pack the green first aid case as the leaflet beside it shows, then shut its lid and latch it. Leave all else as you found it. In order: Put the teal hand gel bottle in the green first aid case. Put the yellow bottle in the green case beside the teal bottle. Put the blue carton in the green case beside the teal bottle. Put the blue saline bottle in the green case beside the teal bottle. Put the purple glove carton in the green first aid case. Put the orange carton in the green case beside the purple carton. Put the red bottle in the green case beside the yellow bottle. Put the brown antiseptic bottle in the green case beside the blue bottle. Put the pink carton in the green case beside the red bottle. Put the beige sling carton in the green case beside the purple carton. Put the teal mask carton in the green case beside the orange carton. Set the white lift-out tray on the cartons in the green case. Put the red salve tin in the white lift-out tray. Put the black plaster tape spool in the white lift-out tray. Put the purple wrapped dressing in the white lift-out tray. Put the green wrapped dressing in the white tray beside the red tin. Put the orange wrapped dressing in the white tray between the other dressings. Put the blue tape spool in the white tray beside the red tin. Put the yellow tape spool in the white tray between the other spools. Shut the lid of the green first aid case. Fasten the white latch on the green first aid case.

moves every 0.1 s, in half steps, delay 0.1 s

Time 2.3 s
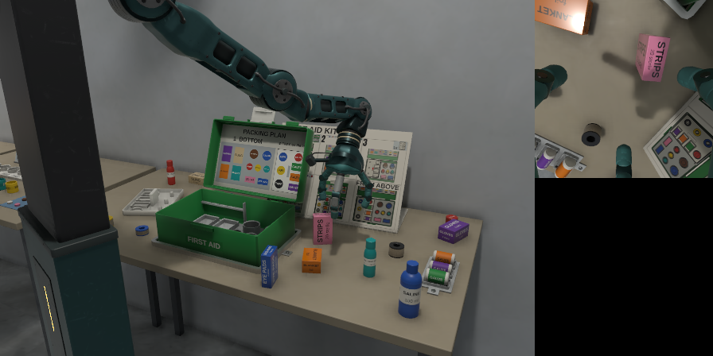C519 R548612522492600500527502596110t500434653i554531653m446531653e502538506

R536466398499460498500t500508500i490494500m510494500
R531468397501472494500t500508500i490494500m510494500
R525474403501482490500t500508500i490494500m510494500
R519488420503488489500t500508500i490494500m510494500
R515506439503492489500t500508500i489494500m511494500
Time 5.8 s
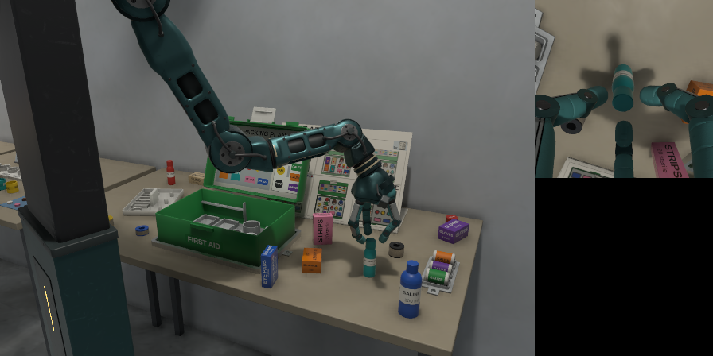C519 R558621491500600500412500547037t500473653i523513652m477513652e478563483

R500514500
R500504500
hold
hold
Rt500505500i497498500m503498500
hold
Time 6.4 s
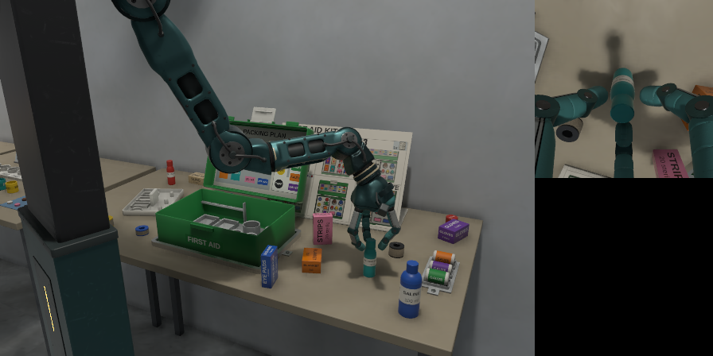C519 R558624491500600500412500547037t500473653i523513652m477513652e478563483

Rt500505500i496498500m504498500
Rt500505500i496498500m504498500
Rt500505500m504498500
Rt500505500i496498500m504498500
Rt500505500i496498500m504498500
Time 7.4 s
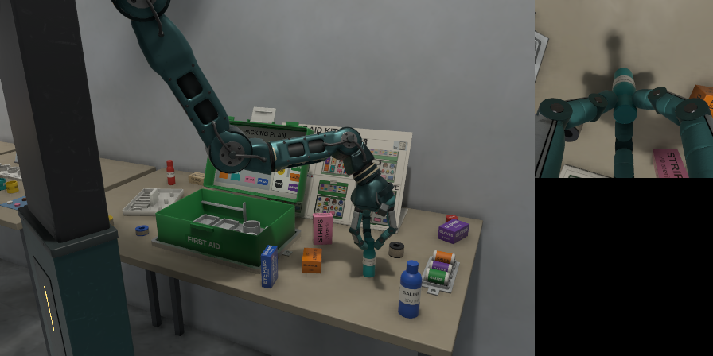C519 R558624491500600500412500547018t500484652i516509652m484509652e478563483

Rt500509496i490494495m511493494
hold
hold
R500484500
R498466501
R493450504
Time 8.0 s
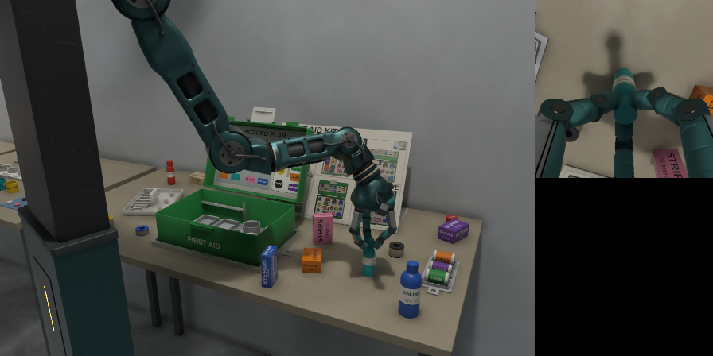C519 R558622491500600500412500548018t500485652i515509652m484509652e478563483

R481444511500498500500
R457442526500492500500
R434446538498488501500t500509496i489494494m512493494
R415450550499484503500t500510495i487493493m513492493
R407454555499480503500t500512495i486492492m515491492
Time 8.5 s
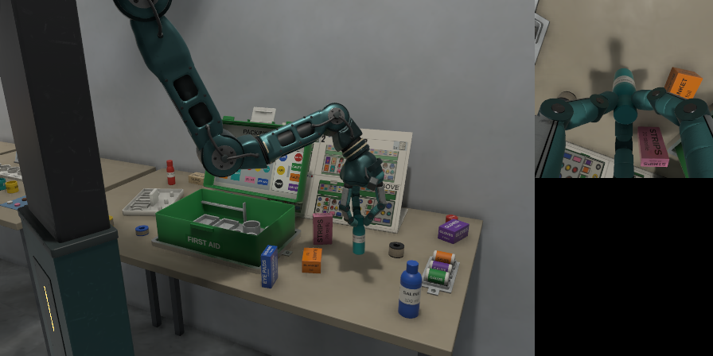C519 R547608497500600500409501542018t500485652i515509652m484509652e469566483

R402458558499476503500t500512494i485492491m516491491
R400462559499470503500
R400466559499466503500
R397468558501462502500
R396472559501456502500
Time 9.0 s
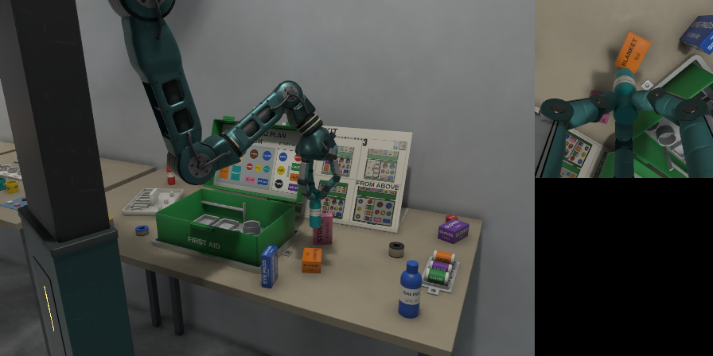C519 R522597511500600499402500518017t500485652i515509651m484509652e454569482

R397478558499450503500
R406488553499450503500
R419498545499456503500
R442510531502466503500
R465518519502478503500
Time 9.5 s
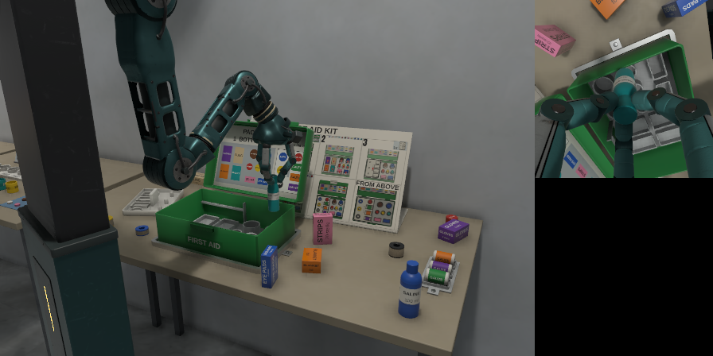C519 R498594525500600498402499478017t500485652i515509651m484509652e446570477

R485514509501490502500t500511495i487493493m514492492
Rt500508496i490495495m511494494
Ri490495495
hold
R501502502
R504514500502500499500
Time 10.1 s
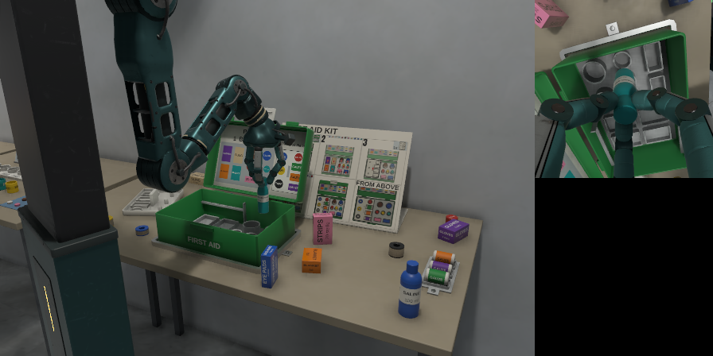C519 R495596526499600499404499471018t500485652i515509652m484509652e444571476

R506530499
R503546498502502499500
R502556499
R500554500
R500546500t500509496i489494494m512493494
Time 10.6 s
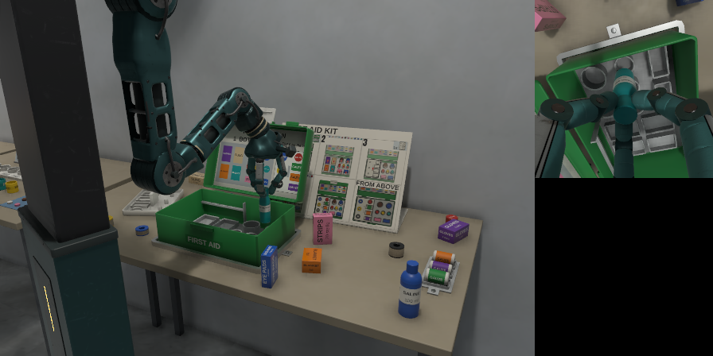C519 R496607526500600500404499472018t500485652i515509652m484509652e441571472

R500536500t500510495i487493493m514492493
R500528500t500508497i489495495m511494495
R500516500i489495495
R499506498i489495495
Rt500508496i489495495
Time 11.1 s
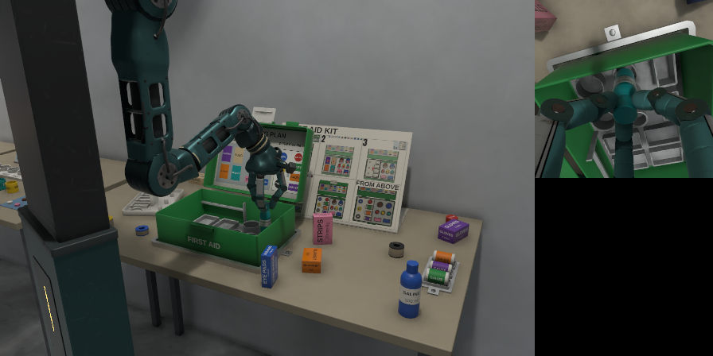C519 R496614526500600500404500472018t500485652i515509652m484509652e440570470

hold
R500502500
R500512500502498499500
R499524498
R499530498
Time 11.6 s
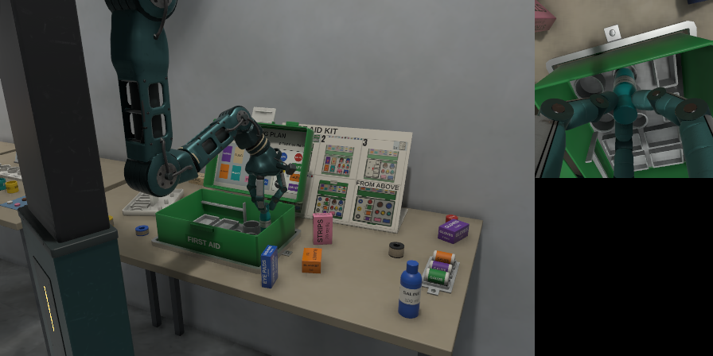C519 R496615526500600500404500471018t500485652i515509652m484509652e439570469

R500528500
R500524500
R500520500
R500516500
R500510500
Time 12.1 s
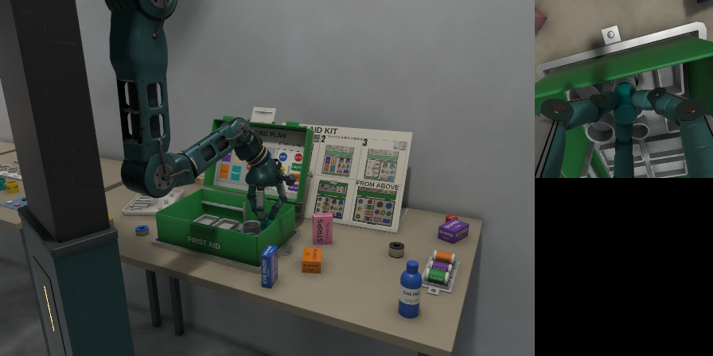C519 R496622526500600500404500471018t500485652i515509652m484509652e439570468

R498506501
Ri489495495
Ri489495495
Ri489495495
Rt500506497i492496496m509495496
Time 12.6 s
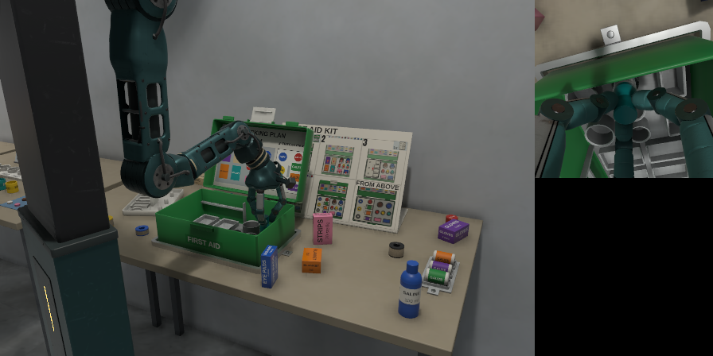C519 R496623526500600501404500471018t500485652i515509652m484509652e439570468

Rt500502499i497499499m503498499
Rt500499500i501500500m499500500
Rt500499500i501501500m499501500
Rt500498500i502501500m498501500
Rt500498500i502501500m498501500
Rt500496500i503502500m497502500
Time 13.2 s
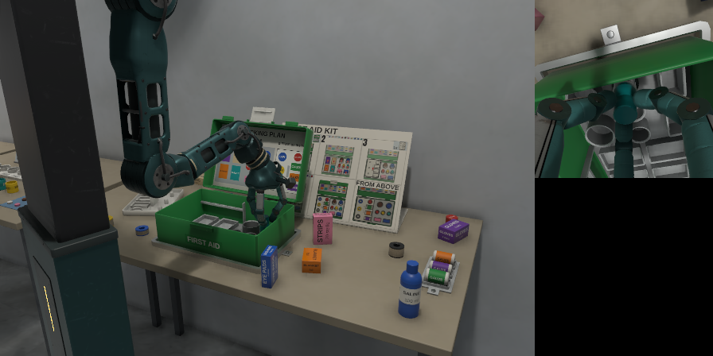C519 R496623526500600500404500471023t500482652i518510652m482510652e439570468

Rt500497500i502501500m498501500
Rt500496500
hold
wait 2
R500480500
R500462500
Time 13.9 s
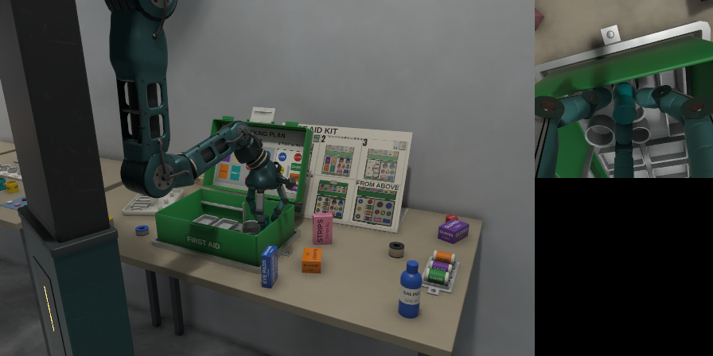C519 R496623526500600500404500471029t500477652i519511652m480512652e439570468

R500450500
R500448500
R500454500
R500466500
R500482500
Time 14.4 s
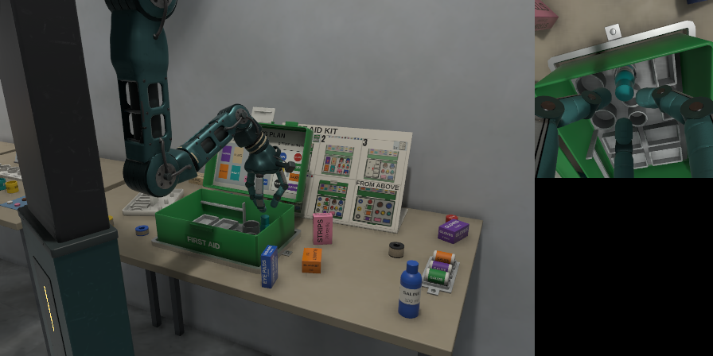C519 R496611526500600501404501471029t500477652i519511652m480512652e440570470

hold
hold
hold
B500500502
B500500509
B500500521
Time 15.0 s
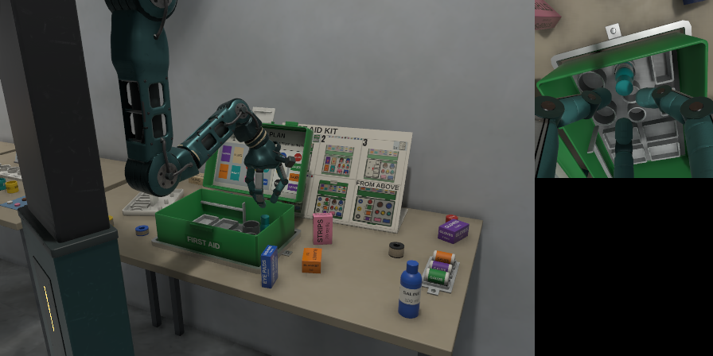C519 R495609526500600501404500470029t500477652i519511652m480512652e440570470

B500500533
B500500543
B500500551
B500500560
R498500501 B500500567
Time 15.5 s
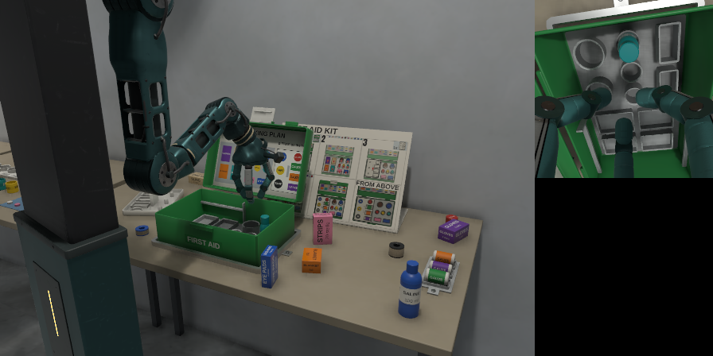C519 R484609536500600501410500456029t500477652i519511652m480512652e439570472

B500500574
B500500578
R500500500500498500500 B500500582
B500500583
B500500583
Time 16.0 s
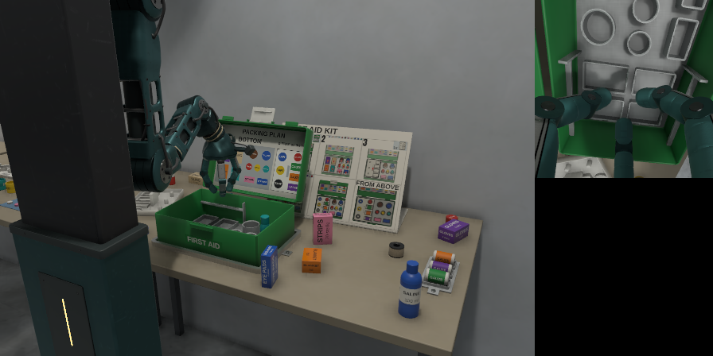C519 R458609550500600500429500430029t500477652i519511652m480512652e435570475

B500500583
B500500580
B500500576
B500500570
B500500563
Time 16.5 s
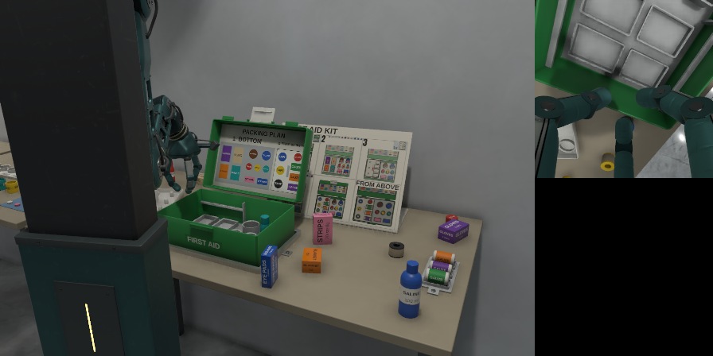C519 R435609555500600500449500414029t500477652i519511652m480512652e431570476

B500500554
B500500545
B500500536
B500500525
R502500501 B500500514
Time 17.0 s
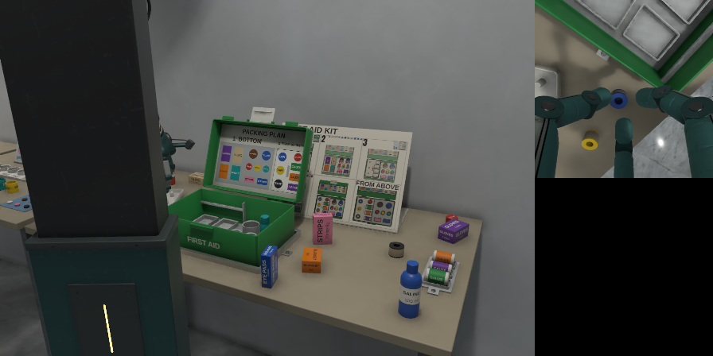C519 R420609555500600500463500407029t500477652i519511652m480512652e428570477

R502500501500502500500 B503500504
B511500500
B519500499
R500502506500500500500 B519500500
B510500502
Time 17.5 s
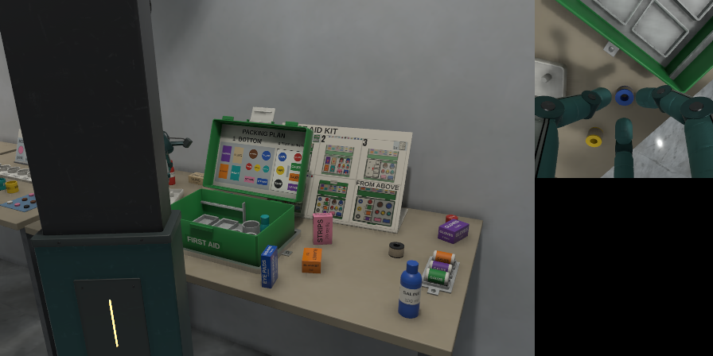C519 R419609561500600501463501407029t500477652i519511652m480512652e428570483

B502500513
B499500529
B499500539
B499500534
B500500518
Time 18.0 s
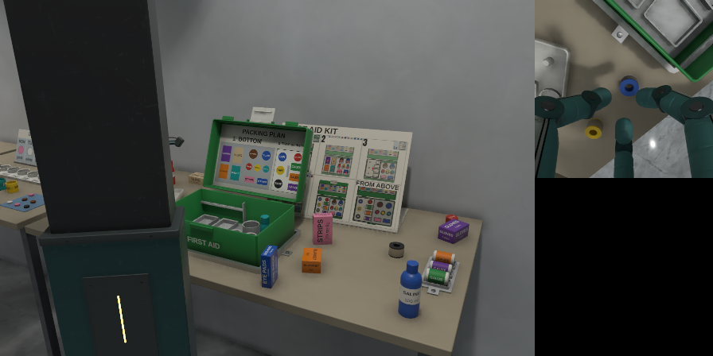C519 R410609559500600501472501404029t500477652i519511652m480512652e427570483

R501502507
hold
hold
hold
hold
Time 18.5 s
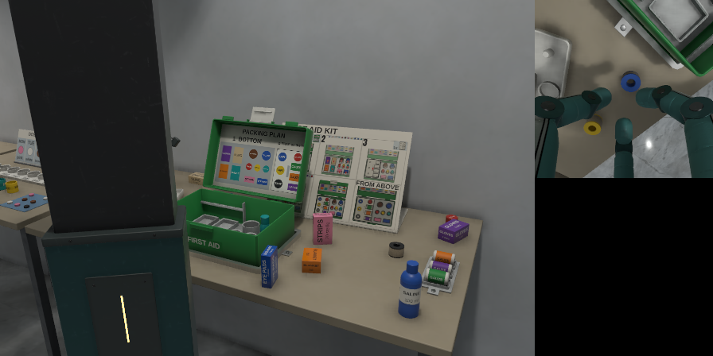C519 R410609560500600501472501404029t500477652i519511652m480512652e427570483

hold
hold
hold
hold
hold
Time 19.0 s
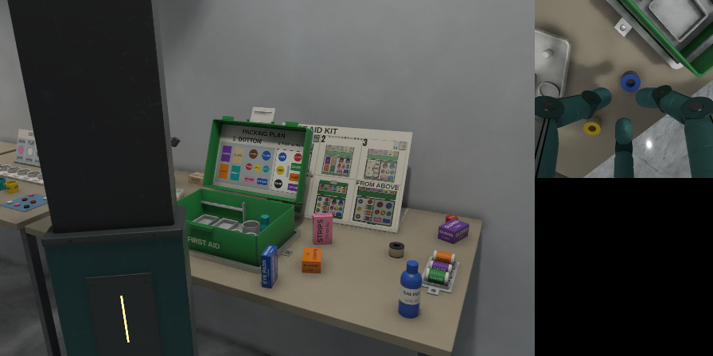C519 R410609560500600501472501404029t500477652i519511652m480512652e427570483

R483498512501494503500t500496500i504502500m497502500
R465496528501488503500
R442492548502480505500
R424490563501474507500
R409488574503470508500
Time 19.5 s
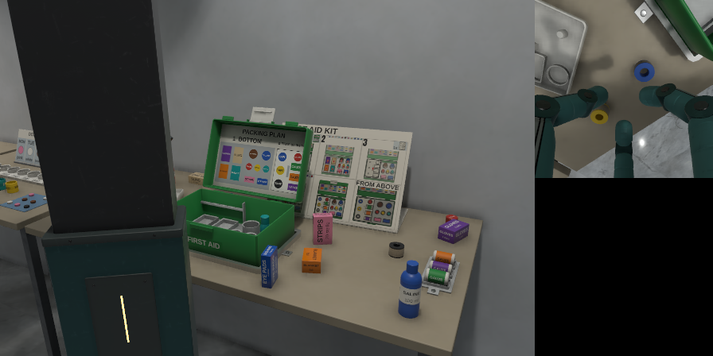C519 R400608569496600501484501401037t500473652i523513652m477513652e423570493

R401488577503470508500
R401488577506470507500
R401486579506472507500
R399488578505474509500
R399490578506476512500
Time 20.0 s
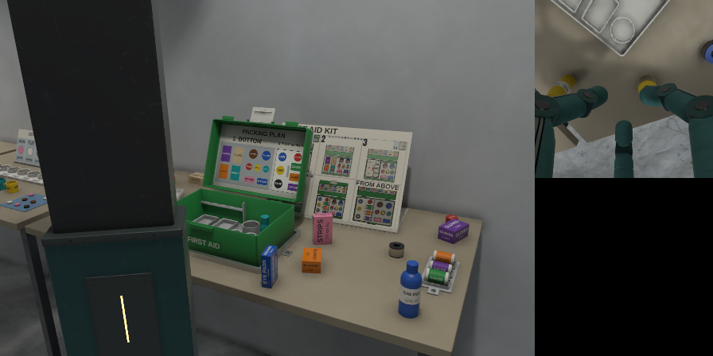C519 R374605589490599502510503401037t500473652i523513652m477513652e411565514

R401496577506478510500
R405502574506480510500
R420514562506486510500
R440524547506490510500
R467532527
